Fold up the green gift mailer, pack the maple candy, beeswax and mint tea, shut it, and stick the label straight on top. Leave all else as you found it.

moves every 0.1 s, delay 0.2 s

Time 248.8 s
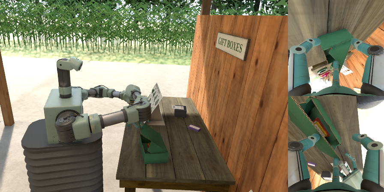C521 R495678564514599502437507577095t500445646i548528647m452527646e504621495 L512694601544582462583480553092t500554647i547473647m453473647e425651649

R480542496 L562494483515550493500
R483543497 L556497474513544494500
R486543497 L548500464511535495500
R490532498m502501500 L537505454508522496500
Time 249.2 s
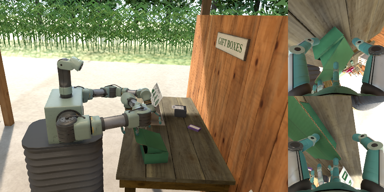C521 R489691563514599502437507577095t500445646i548528647m451528647e504629496 L532693598524587457596472498095t500555647i548472647m452472646e451644634

R494518498 L527507448505512497500
Rm503500500 L519509445
R498501499 L516510444
L515511444
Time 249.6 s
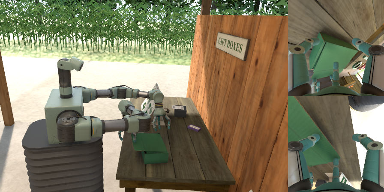C521 R486701563514599502437507577095t500445646i548528647m451528647e504635497 L543694587516590459592471472095t500555647i548472647m452472646e463641621

L514511445
L510508458
Rm502500499 L505504475
hold
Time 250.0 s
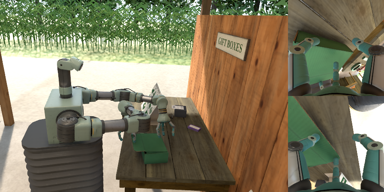C521 R486701563514599502437507577095t500445646i548528647m452528647e504636497 L550698568516590459591470471095t500555647i548472647m452472646e472644607

hold
hold
hold
hold
